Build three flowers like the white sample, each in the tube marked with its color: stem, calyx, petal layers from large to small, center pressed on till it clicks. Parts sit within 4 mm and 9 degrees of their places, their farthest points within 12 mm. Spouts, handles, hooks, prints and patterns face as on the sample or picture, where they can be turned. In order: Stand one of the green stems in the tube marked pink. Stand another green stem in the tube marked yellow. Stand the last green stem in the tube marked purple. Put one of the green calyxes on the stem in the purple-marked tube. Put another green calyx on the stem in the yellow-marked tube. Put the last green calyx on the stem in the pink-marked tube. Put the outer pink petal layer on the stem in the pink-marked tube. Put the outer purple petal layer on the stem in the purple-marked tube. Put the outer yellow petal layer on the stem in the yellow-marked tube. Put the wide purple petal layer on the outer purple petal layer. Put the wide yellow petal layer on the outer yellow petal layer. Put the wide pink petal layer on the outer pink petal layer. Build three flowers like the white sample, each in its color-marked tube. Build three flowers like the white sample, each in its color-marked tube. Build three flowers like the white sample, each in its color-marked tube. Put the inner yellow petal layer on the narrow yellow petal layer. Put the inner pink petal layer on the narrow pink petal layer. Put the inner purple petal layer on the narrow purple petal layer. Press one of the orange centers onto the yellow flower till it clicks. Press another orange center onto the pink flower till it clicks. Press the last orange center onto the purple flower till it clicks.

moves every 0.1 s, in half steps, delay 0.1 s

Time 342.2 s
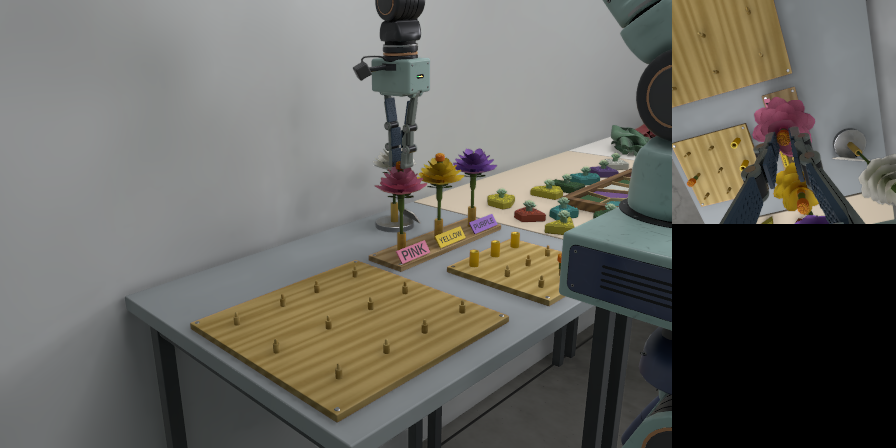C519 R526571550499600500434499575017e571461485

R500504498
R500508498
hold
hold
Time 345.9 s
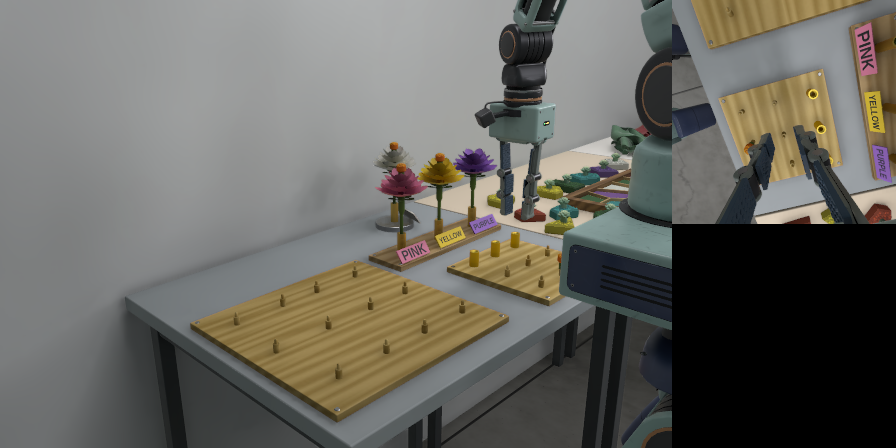C519 R580593524500600500433500575031e593450477

R570550464
R557536472e517510522
R538520481e510506513
R517508492e505502505
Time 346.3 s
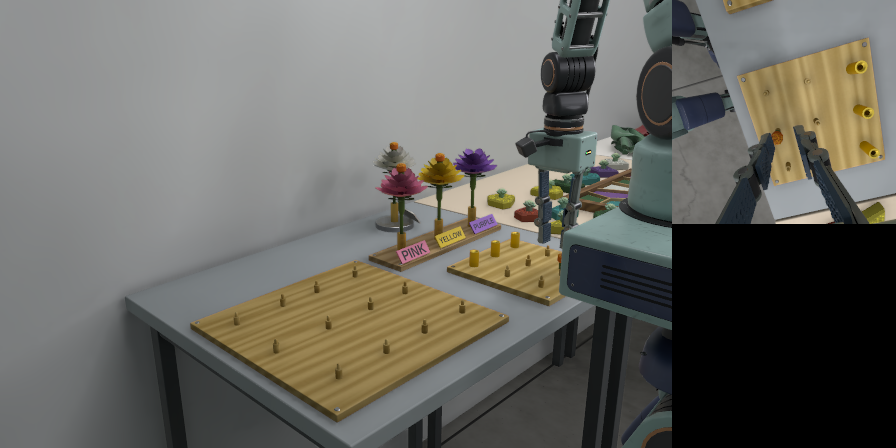C519 R594602517500600500434500575031e598452482

Re500502502
R500500500500500500500
R500500500
hold
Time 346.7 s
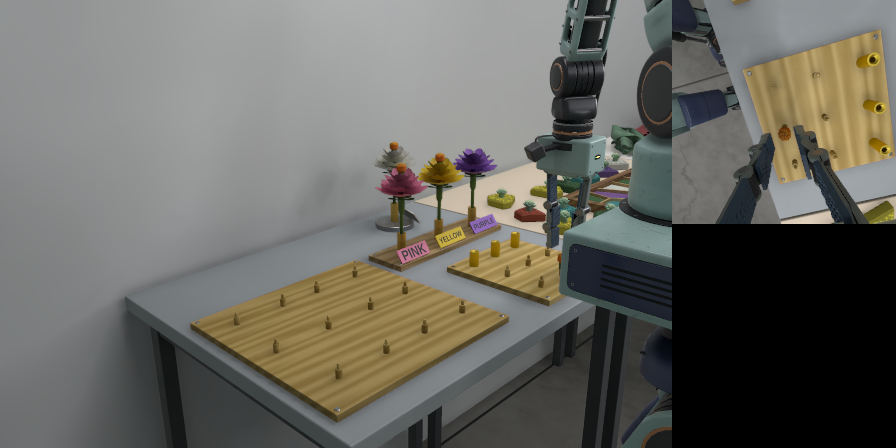C519 R595603517500600500434500575031e599452482

hold
R500508502
R503516504
R503522504
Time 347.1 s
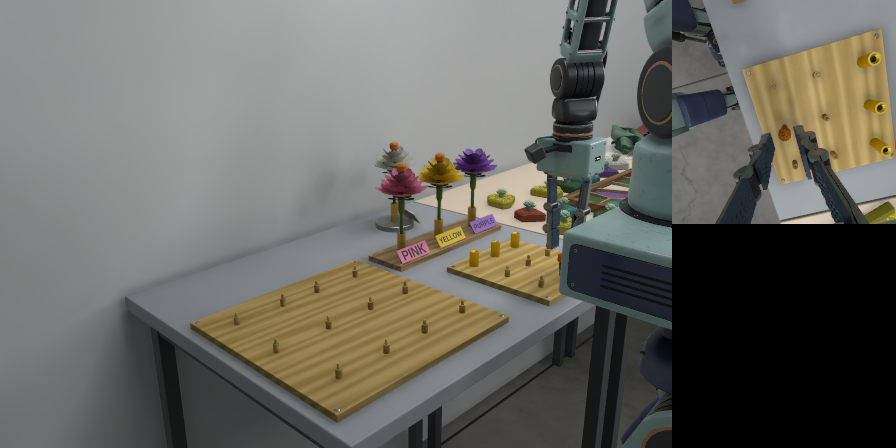C519 R595604517500600500434500575031e599453483

R500522500
R500514498
hold
hold
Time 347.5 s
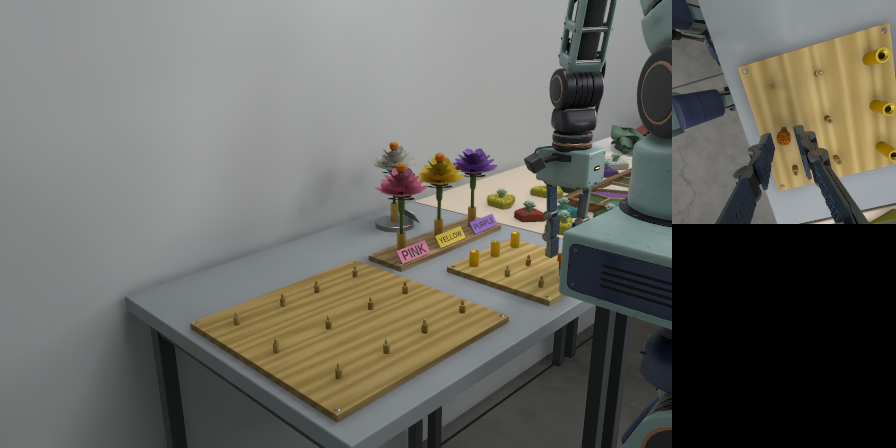C519 R596608517500600500434500575031e598455487

R500500500500500500478
hold
hold
hold
hold
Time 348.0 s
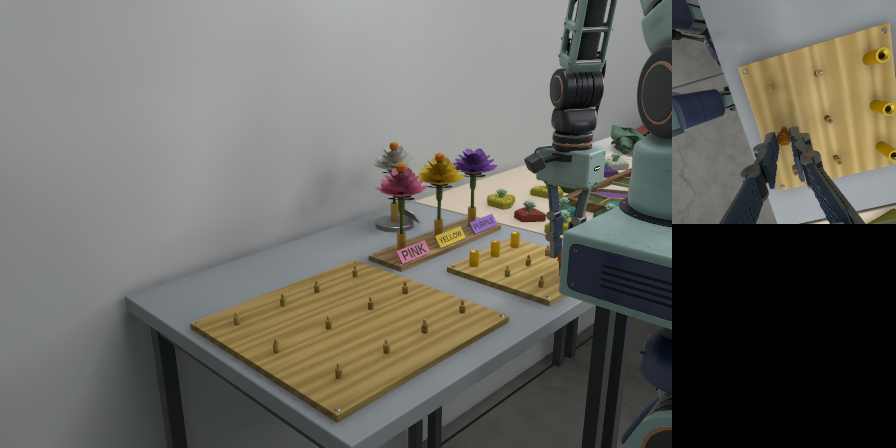C519 R596608517500600500434500575018e598455487

hold
R500498500
R500494500
R500488500
R500474500
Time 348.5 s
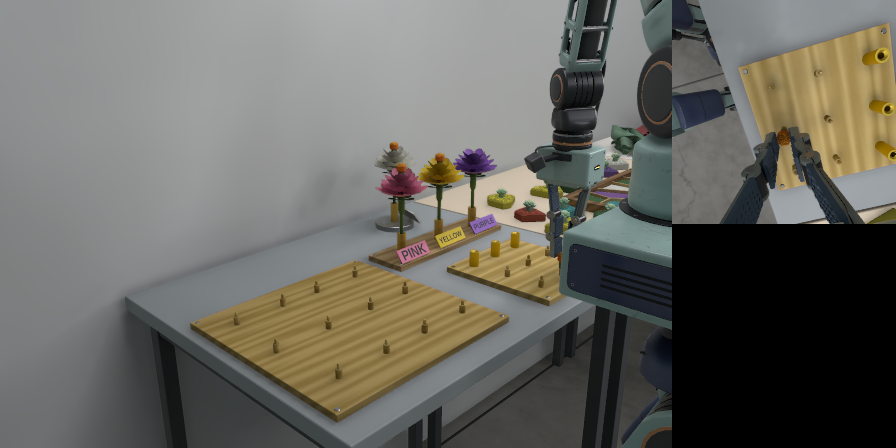C519 R596607517500600500434500575017e599454486

R499460504
R491446525
R481438551
R473440570e486492484
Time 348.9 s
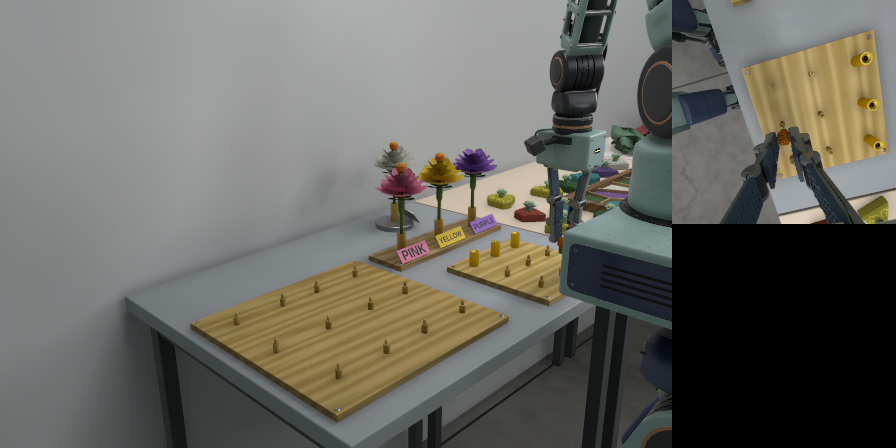C519 R595599519500600500434500575017e599451480

R469444581e484502500
R467450585e487508512
R467452587
R468454589
